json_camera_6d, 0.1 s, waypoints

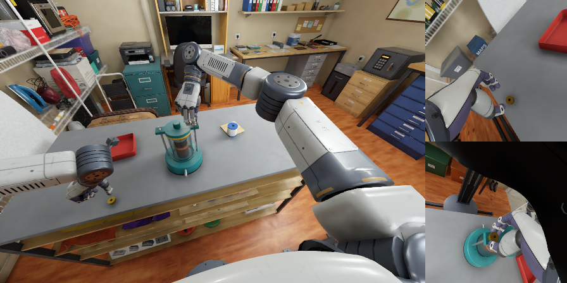R -74 -82 557, -1 71 70, -27 67 -69, 17, tips 15 31 124, 24 63 125, 6 62 125, -10 43 56, -22 42 51. L -395 179 499, 0 70 71, 100 0 0, 40, tips 15 -19 124, 23 -74 125, 6 -75 125, -10 -40 66, -21 -39 60. Base. Camera 568, 0 -70 -71
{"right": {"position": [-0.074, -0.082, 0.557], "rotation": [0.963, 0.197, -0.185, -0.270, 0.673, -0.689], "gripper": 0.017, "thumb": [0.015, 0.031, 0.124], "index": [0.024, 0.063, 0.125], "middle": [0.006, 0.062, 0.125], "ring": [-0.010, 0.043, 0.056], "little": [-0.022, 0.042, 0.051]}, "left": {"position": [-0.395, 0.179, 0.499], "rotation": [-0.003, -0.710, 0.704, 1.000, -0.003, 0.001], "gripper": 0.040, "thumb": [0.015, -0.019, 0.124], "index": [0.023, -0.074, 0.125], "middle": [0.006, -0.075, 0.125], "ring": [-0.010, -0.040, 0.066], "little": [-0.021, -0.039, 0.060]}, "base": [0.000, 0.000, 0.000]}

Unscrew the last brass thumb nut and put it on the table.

{"right": {"position": [-0.074, -0.083, 0.558], "rotation": [1.000, 0.016, -0.016, -0.023, 0.709, -0.705], "gripper": 0.002, "thumb": [0.014, 0.047, 0.119], "index": [0.022, 0.053, 0.121], "middle": [0.006, 0.054, 0.121], "ring": [-0.010, 0.042, 0.056], "little": [-0.022, 0.042, 0.051]}, "left": {"position": [-0.394, 0.179, 0.500], "rotation": [0.006, -0.710, 0.704, 1.000, 0.004, -0.004], "gripper": 0.041, "thumb": [0.015, -0.018, 0.124], "index": [0.023, -0.074, 0.125], "middle": [0.006, -0.075, 0.125], "ring": [-0.010, -0.040, 0.066], "little": [-0.021, -0.039, 0.059]}, "base": [0.000, 0.000, 0.000]}
